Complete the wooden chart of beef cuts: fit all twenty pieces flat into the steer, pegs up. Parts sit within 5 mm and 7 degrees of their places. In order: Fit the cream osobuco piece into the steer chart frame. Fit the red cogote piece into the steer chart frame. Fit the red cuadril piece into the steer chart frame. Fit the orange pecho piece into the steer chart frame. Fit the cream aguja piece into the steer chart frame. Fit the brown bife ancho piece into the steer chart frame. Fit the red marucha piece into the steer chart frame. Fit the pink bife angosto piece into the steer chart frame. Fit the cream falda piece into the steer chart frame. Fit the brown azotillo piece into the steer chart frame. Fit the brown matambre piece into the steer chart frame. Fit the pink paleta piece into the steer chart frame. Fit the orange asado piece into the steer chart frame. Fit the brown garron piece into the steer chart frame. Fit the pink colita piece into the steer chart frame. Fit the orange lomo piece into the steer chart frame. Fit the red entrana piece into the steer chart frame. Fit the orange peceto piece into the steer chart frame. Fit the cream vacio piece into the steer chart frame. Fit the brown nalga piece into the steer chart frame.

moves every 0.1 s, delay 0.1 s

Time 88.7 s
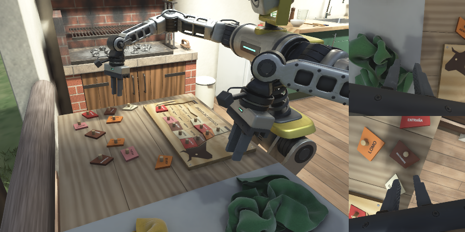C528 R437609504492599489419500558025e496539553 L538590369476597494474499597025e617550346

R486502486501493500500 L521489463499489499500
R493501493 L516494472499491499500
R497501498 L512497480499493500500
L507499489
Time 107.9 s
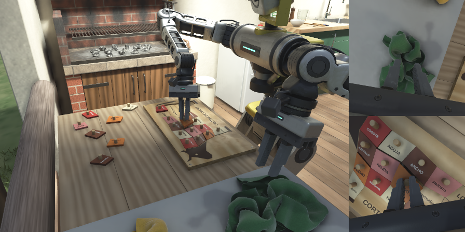C528 R511616462500595467405511529010e493537544 L548585350478597489456500590025e627559350

hold
hold
hold
R500502500
R499503500
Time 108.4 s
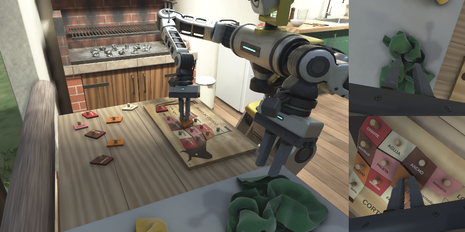C528 R511616462501595467405511528010e493537544 L549585350478597489456500590025e627559350

R498504500
R498504499
R498503499
hold
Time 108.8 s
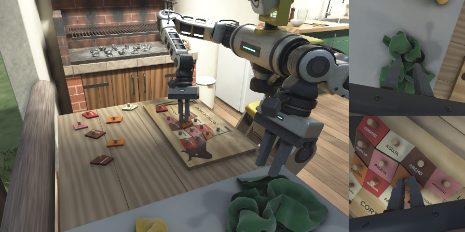C528 R511618461501595467405511529010e493538544 L549585350478597489456500590025e627559350

R499502500
R499503500
R500503500499500505500
R501503499498500509500
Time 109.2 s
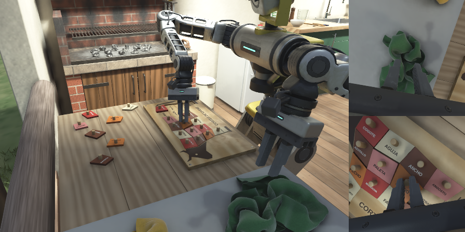C528 R511619461501595467405511528011e493538543 L549585350478597489456500590025e627559350

R501502499498500508500
R501502499498500505500
R501501499499500503500
hold
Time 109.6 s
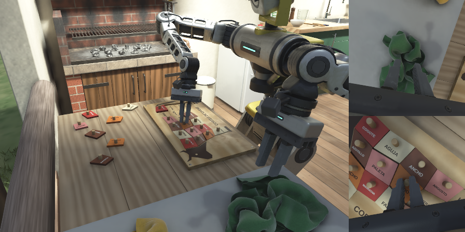C528 R511619461490593465404501529010e492540542 L549585350478597489456500590025e627559350

hold
hold
R500500500500500500514
hold
hold
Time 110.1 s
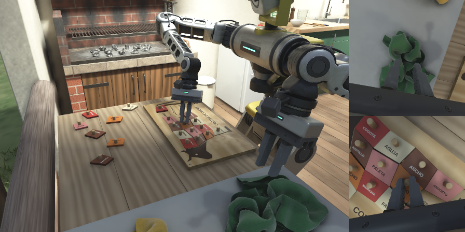C528 R511620461489593464404500529016e492540542 L549585350478597489456500590025e627559350

hold
R499495499e500493501
R497487498e502487500
R489481492499501500500e502485502
